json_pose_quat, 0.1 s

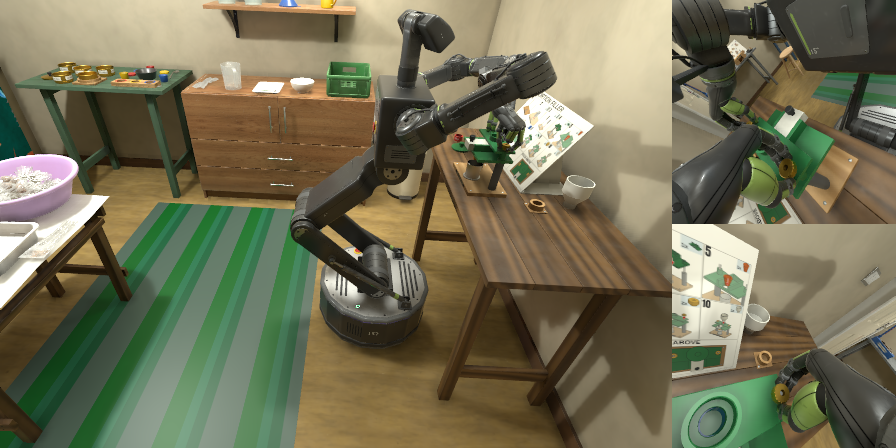R 371 -84 983, 1 1 -100, 72 -69 0, 15, tips 7 32 123, 24 63 125, 6 61 124, -10 43 56, -22 41 51. L 375 88 984, 1 0 -100, 39 92 0, 19, tips 13 -30 124, 24 -65 126, 6 -62 125, -10 -42 56, -22 -42 51. Base. Camera -156 -1244 1476, -2 80 -60, 100 5 3
{"right": {"position": [0.371, -0.084, 0.983], "rotation": [0.001, -0.921, -0.391, -0.006], "gripper": 0.015, "thumb": [0.007, 0.032, 0.123], "index": [0.024, 0.063, 0.125], "middle": [0.006, 0.061, 0.124], "ring": [-0.010, 0.043, 0.056], "little": [-0.022, 0.041, 0.051]}, "left": {"position": [0.375, 0.088, 0.984], "rotation": [0.006, 0.197, 0.980, 0.000], "gripper": 0.019, "thumb": [0.013, -0.030, 0.124], "index": [0.024, -0.065, 0.126], "middle": [0.006, -0.062, 0.125], "ring": [-0.010, -0.042, 0.056], "little": [-0.022, -0.042, 0.051]}, "base": [0.000, 0.000, 0.000]}

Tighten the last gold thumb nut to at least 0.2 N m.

{"right": {"position": [0.372, -0.082, 0.980], "rotation": [0.000, -0.982, -0.188, -0.003], "gripper": 0.000, "thumb": [0.016, 0.041, 0.121], "index": [0.023, 0.060, 0.124], "middle": [0.006, 0.059, 0.123], "little": [-0.021, 0.041, 0.051]}, "left": {"position": [0.373, 0.088, 0.983], "rotation": [0.004, 0.397, 0.918, 0.001], "gripper": 0.004, "thumb": [0.013, -0.039, 0.122], "index": [0.023, -0.058, 0.124], "middle": [0.006, -0.059, 0.123], "ring": [-0.011, -0.042, 0.056], "little": [-0.021, -0.042, 0.051]}}
